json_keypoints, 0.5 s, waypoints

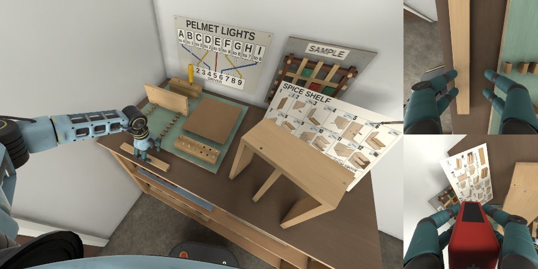R 364 -400 468, 63 1 -78, -60 64 -48, 34, tips 19 -23 130, 19 27 130, -19 24 130, -19 -25 131. L 472 287 38, 0 0 -100, 94 -34 0, 46, tips 19 31 131, 19 -31 131, -19 -31 131, -19 31 131. Base. Head 8 52. Camera 127 9 656, 61 9 -79, 14 -99 0
{"right": {"points": [288.7, -401.4, 561.7, 380.0, -417.7, 480.9, 347.7, -383.1, 455.3], "thumb": [18.9, -23.4, 130.1], "index": [18.6, 26.5, 130.4], "middle": [-18.6, 24.1, 130.0], "ring": [-18.6, -25.2, 130.7]}, "left": {"points": [472.4, 287.5, 158.1, 503.4, 276.4, 38.1, 441.4, 298.5, 38.1], "thumb": [19.0, 31.3, 131.0], "index": [18.6, -30.8, 130.6], "middle": [-18.6, -30.7, 130.5], "ring": [-18.6, 30.8, 130.6]}, "base": [0.0, 0.0, 0.000], "head": [0.139, 0.906]}

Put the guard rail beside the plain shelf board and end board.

{"right": {"points": [288.2, -401.0, 562.6, 375.0, -412.5, 478.3, 351.7, -387.7, 459.8], "thumb": [18.0, 12.9, 111.8], "index": [21.6, -28.5, 82.4], "middle": [-15.6, -27.9, 85.0], "ring": [-15.6, 29.8, 84.7]}, "left": {"points": [455.8, 292.9, 145.4, 485.2, 283.4, 25.3, 425.9, 304.6, 25.6], "thumb": [19.0, 30.2, 131.0], "index": [18.6, -30.1, 130.7], "middle": [-18.6, -30.1, 130.6], "ring": [-18.6, 30.2, 130.7]}}
